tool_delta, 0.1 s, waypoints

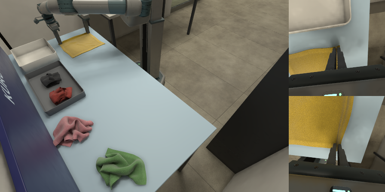R -488 746 1300, -1 100 1, -65 -1 76, 6. L -674 745 1135, -1 100 1, -65 -1 76, 5. Base. Camera 765, 0 79 62, 100 0 0

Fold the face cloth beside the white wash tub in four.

R498484472501500500501 L500483471501499499495 B500500500
